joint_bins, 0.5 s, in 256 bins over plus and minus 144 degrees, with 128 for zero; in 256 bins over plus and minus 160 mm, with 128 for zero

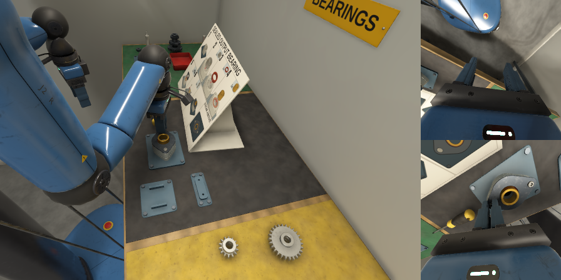R joints -35 -1 109 0 -108 -100, 360 -18 62, 0 0 -100, -71 -70 0, 9. L joints 0 -38 142 0 -105 0, 205 216 99, 0 0 -100, 0 100 0, 60. Torso joints 804. Base. Camera 119 -483 537, 50 49 -71, 76 -64 9

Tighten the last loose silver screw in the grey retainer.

128 128 128 128 128 181 0 128 128 128 128 128 128 163 128 128 128 128
